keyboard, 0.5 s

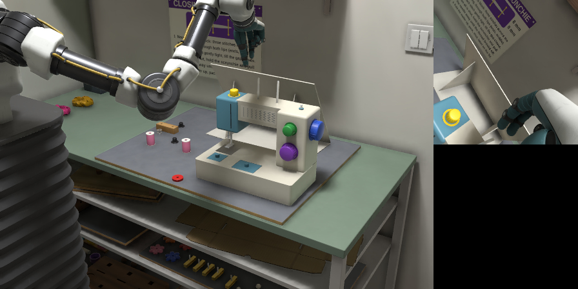R 77 373 1380, 13 99 11, 19 -13 97, 41, tips 15 17 125, 23 73 126, 6 73 126, -10 40 66, -21 39 60. Base. Camera 1570, -1 42 91, 100 2 0

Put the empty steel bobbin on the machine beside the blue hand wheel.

> a50 f26 s86 k20 q4 j2 x17 thumb 0 10 -2 index 0 -9 -1 middle 0 -8 -2 ring 0 -1 -2 little 0 0 -1
